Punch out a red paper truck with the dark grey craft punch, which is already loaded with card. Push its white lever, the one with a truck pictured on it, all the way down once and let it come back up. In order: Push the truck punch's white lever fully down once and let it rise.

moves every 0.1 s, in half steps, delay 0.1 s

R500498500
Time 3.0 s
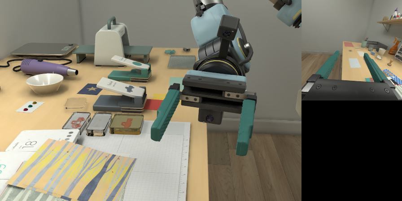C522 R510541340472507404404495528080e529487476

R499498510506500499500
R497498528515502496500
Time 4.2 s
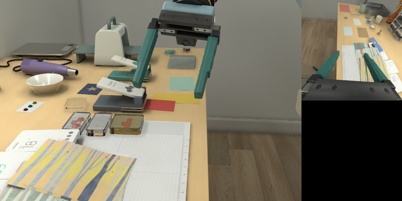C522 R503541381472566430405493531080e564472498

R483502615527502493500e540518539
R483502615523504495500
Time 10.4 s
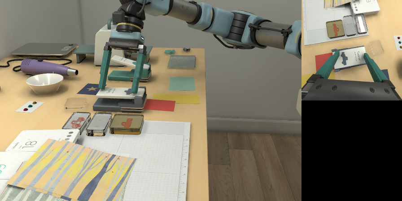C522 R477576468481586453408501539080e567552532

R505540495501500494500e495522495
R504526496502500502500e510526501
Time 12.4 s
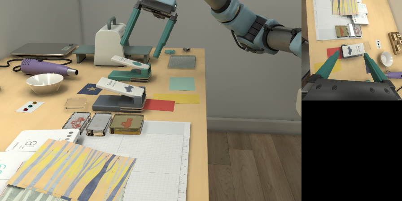C522 R491553476459580457411475538080e581556535

hold
R500500500
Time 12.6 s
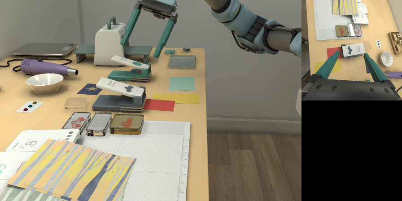C522 R491553476459580457411475538080e581557535

hold
hold
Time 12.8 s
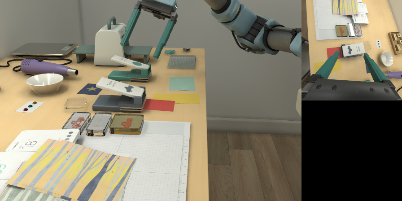C522 R491553476459580456411475538080e581557535

hold
hold
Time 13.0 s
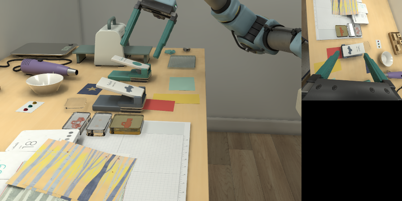C522 R491553476459580456411475538080e581557535

hold
hold
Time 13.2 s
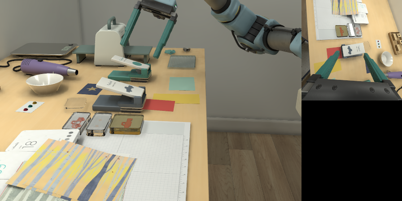C522 R491553476459580456411475538080e581557535

hold
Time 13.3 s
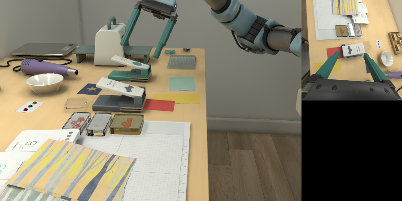C522 R491553476459580456411475538080e581557535

hold
hold
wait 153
done
